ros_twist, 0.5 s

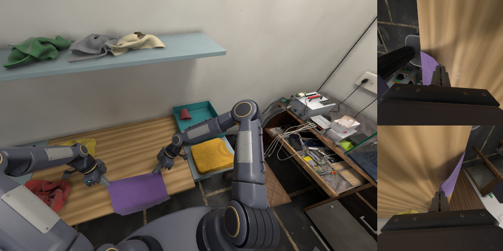R 404 52 879, -17 67 -72, -97 -1 22, 2. L 405 295 881, -22 -17 -96, 97 1 -23, 2. Base. Camera 50 -21 1572, 65 -19 -73, -28 -96 0

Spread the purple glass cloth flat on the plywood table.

right_twist: {linear: {x: 0.138, y: 0.000, z: -0.042}, angular: {x: -0.01, y: -0.08, z: 0.01}}
right_gripper: {position: 0.000}
left_twist: {linear: {x: 0.137, y: 0.000, z: -0.042}, angular: {x: 0.00, y: -0.08, z: 0.00}}
left_gripper: {position: 0.000}
cmd_vel: {linear: {x: 0.000, y: 0.000}, angular: {z: 0.000}}
